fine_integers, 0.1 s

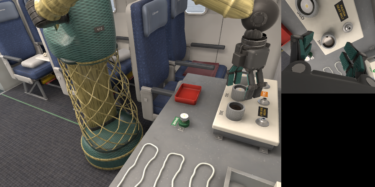R 958 111 179, 1 0 -100, 91 -42 1, 81. Camera 1182 -465 553, -68 48 -56, 62 78 -10
95848,11147,17918,26408,16941,137,8061

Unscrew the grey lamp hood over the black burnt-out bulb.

95786,10314,15287,26556,16710,133,8063
